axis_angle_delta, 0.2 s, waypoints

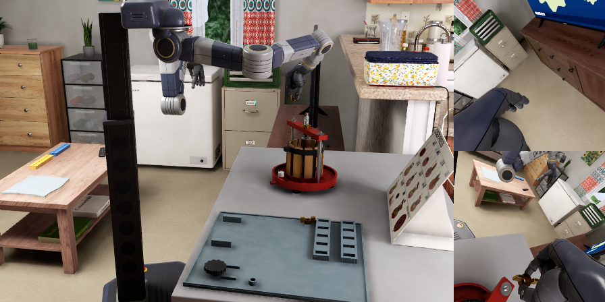R 530 -127 311, 0 1 -100, -35 94 0, 6, tips 15 32 124, 15 62 125, 6 45 63, -10 42 56, -22 42 51. L 238 448 256, 0 -9 -100, -48 -88 8, 96, tips 15 12 123, 21 -106 124, 4 -106 125, -13 -107 122, -28 -104 102. Base. Camera -34 -1899 715, 16 93 -32, 98 -17 -1

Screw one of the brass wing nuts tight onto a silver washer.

right position: 0.2 -0.2 -6.0; rotation: -0.86 0.45 0.25 0.1; gripper: 0.0; thumb: 0.1 1.1 -0.3; index: 0.2 -1.1 -0.3; ring: 0.0 -0.1 0.1; little: 0.1 -0.1 0.1
left position: 0.0 0.2 0.0; rotation: 0.89 0.40 0.21 0.2
base: 0.0 0.0 0.0
